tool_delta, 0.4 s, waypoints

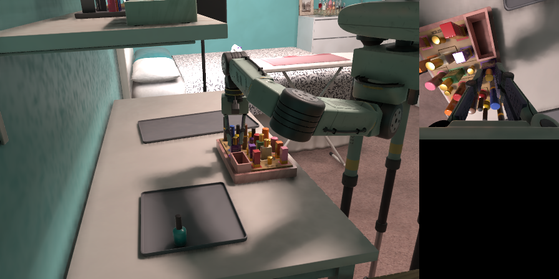R 66 444 1037, 0 100 0, -100 0 6, 23. Base. Camera 1344, -2 39 92, 100 4 0

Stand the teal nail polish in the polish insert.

R516502463500500499500 B500500500
